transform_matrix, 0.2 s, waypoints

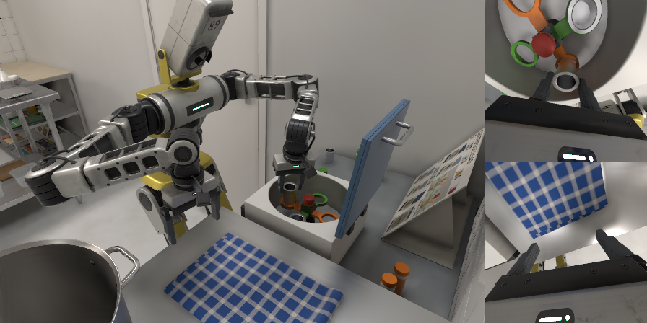R 390 -311 217, 0 0 -100, -17 -98 0, 110. L 439 35 154, -14 13 -98, -68 -74 0, 47. Base. Camera 837 -663 714, -55 66 -51, 78 63 -3
right matrix: 0.985 -0.174 -0.003 0.390 -0.174 -0.985 -0.002 -0.311 -0.003 0.002 -1.000 0.217; gripper: 0.110
left matrix: 0.721 -0.678 -0.144 0.439 -0.665 -0.735 0.131 0.035 -0.195 0.001 -0.981 0.154; gripper: 0.047
base: 0.000 0.000 0.000

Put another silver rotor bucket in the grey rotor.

right matrix: 0.985 -0.174 -0.003 0.390 -0.174 -0.985 -0.002 -0.310 -0.002 0.002 -1.000 0.217
left matrix: 0.721 -0.679 -0.140 0.439 -0.667 -0.734 0.125 0.035 -0.188 0.004 -0.982 0.133; gripper: 0.037
base: 0.000 0.000 -0.001
